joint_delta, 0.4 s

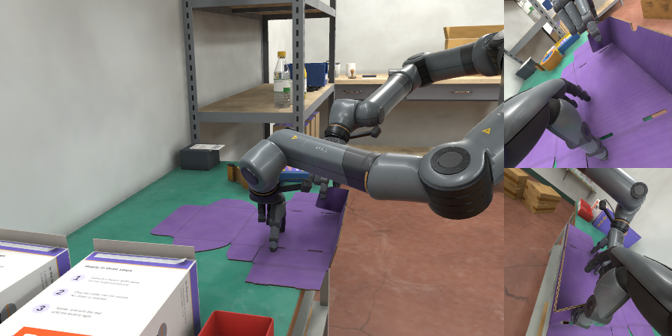R joints 59 60 -77 118 71 -31 0, 508 -14 836, 5 13 -99, 33 93 14, 48, tips 17 2 122, 27 89 124, 6 44 75, -13 40 67. L joints 39 40 -37 82 83 -69 -53, 603 147 777, 1 0 -100, -16 99 -1, 58, tips 17 4 125, 28 -98 125, 6 -44 68, -13 -42 60. Torso joints 609. Base. Camera 365 1070 1199, 29 -92 -27, -96 -29 -3

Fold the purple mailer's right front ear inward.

R544415470464563452413498t501502500i500500500m500501500r500499500 L499494490488492503496485t500496501i500505501m500500499r500500499 B500500500
